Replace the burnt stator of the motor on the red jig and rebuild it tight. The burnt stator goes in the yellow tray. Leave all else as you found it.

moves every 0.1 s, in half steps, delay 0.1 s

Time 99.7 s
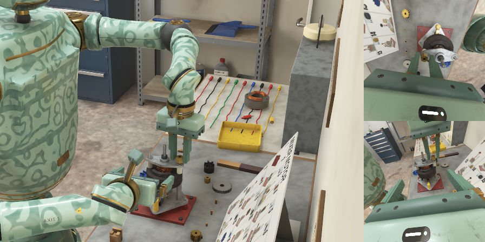C528 R483663485526530592596500473110e400639414 L502670514500600500416500554025e498612586

L500500500500618500500
L498500499501618498500
L497500500501618498500
L499500502500618500500
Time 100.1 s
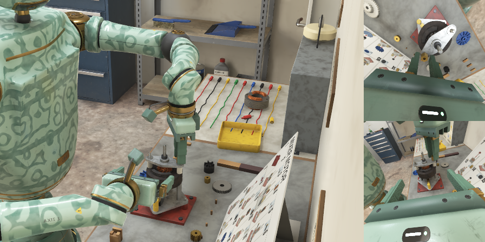C528 R483663485526530592596500473110e400639414 L502670514500600500488500599025e498619586

L499500502498618499500
L500500500498618499500
L500500500501618498500
L499500502501618498500
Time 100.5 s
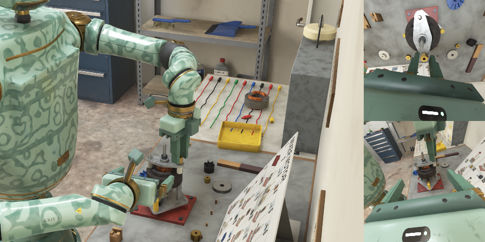C528 R483663485526530592596500473110e400639414 L502670514500600500568501573025e497627585

L497498500500618500500
L497498500500618500500e488540489
L500500500498592499500
L500502500498546499500
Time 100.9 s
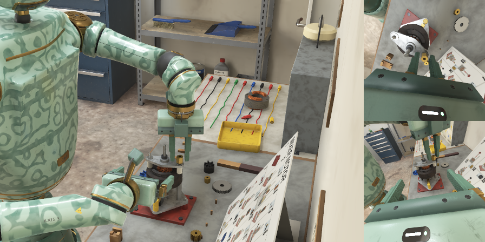C528 R483663485526530592596500473110e400639414 L502670514500600500600500497025e495634583

hold
hold
L499498502501498498475
hold
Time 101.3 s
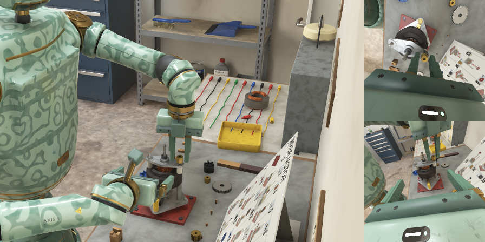C528 R483663485526530592596500473110e400639413 L502670514500600499599500486020e495636583

L500498500500500500500
hold
L500498500500492500500
L500498500500452500500
